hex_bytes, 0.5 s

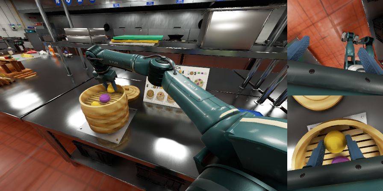R -194 293 513, 8 96 26, 96 0 -29, 46. L -523 75 -11, 0 100 0, 85 0 53, 110. Base. Head -32 34. Camera 1283, 0 56 83, 100 0 0

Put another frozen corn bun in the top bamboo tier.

7C17FE8E880781C8046EB800800800800800800000800800800800800
